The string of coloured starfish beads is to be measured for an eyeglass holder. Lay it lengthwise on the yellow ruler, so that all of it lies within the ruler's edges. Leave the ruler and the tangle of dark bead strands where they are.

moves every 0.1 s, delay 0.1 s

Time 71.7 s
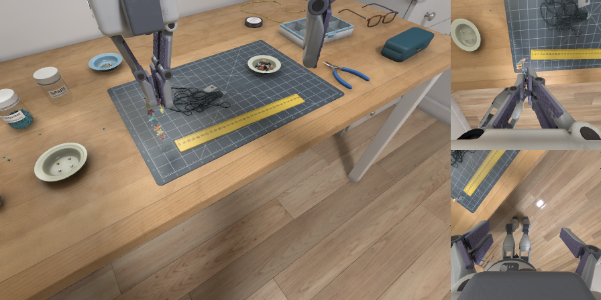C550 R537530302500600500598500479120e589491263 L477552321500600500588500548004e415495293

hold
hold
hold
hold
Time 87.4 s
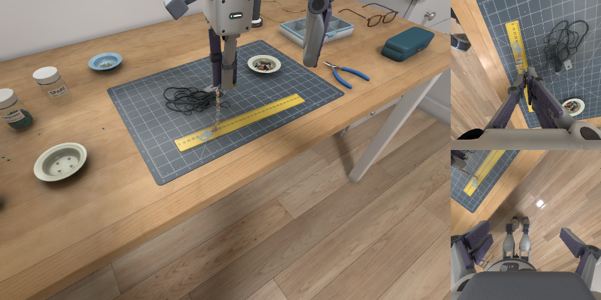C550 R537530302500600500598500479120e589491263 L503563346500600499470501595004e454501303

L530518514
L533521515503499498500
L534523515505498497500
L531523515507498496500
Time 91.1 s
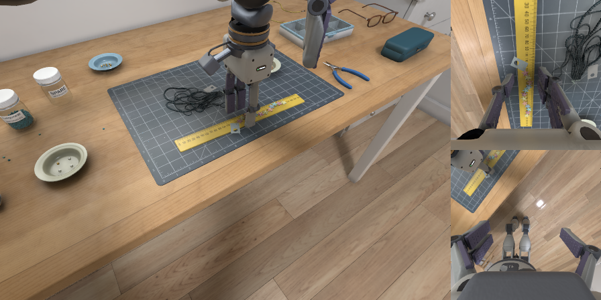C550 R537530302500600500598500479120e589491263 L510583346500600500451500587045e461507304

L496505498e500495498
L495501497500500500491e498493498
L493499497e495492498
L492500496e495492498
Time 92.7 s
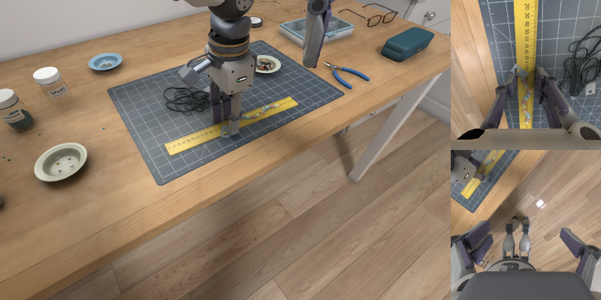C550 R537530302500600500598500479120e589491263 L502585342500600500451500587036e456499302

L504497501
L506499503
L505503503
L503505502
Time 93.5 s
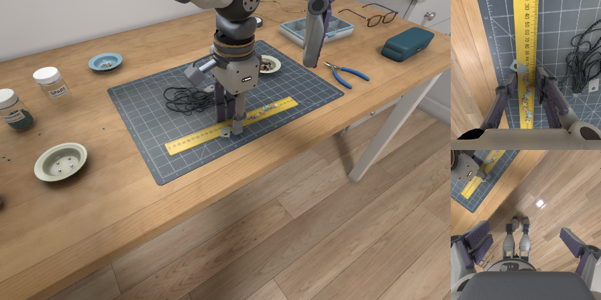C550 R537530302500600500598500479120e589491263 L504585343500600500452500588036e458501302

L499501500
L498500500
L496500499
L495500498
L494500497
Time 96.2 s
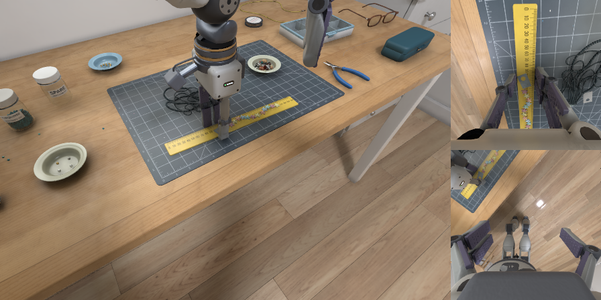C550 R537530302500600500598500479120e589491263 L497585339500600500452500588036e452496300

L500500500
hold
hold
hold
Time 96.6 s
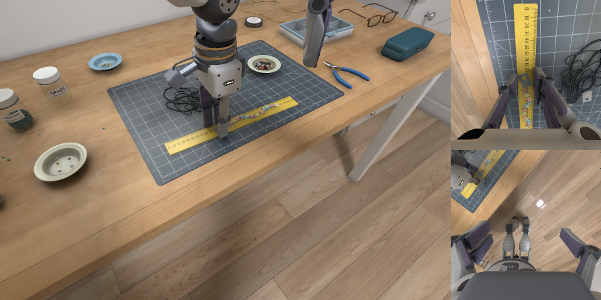C550 R537530302500600500598500479120e589491263 L497584340500600500452500588029e452496300

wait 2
L500496500
L500490500500500500509
L501481500
L503474501500500500534
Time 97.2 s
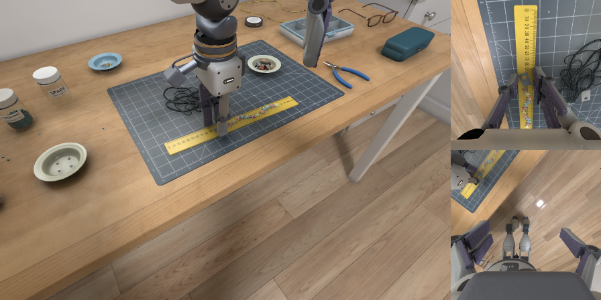C550 R537530302500600500598500479120e589491263 L497582340500600500452500588029e451494299

L511468505502500499500
L519464510505500497540
L523465511506500496540
L523467512506500496529
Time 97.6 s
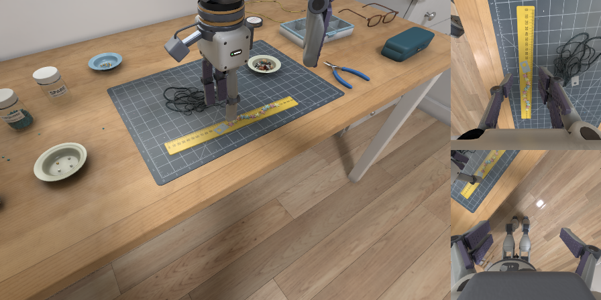C550 R537530302500600500598500479120e589491263 L502569342503600505452497588074e453489296

L518476509505500497500
L512484506
L506492503502500499500
hold
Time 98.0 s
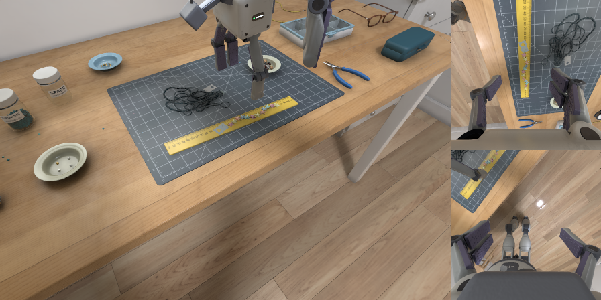C550 R537530302500600500598500479120e589491263 L509560345506599510451494587090e456488295

hold
hold
hold
hold
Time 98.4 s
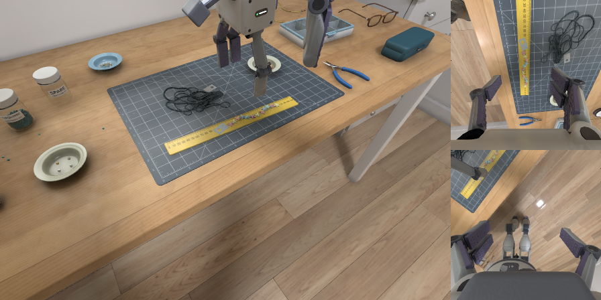C550 R537530302500600500598500479120e589491263 L509560345506599511452494587090e456488295

hold
hold
hold
hold
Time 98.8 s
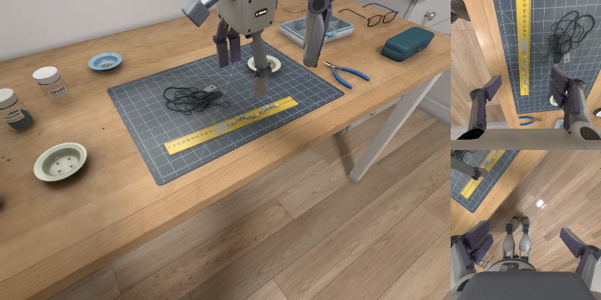C550 R537530302500600500598500479120e589491263 L509560345506599511452494587090e456488295

done
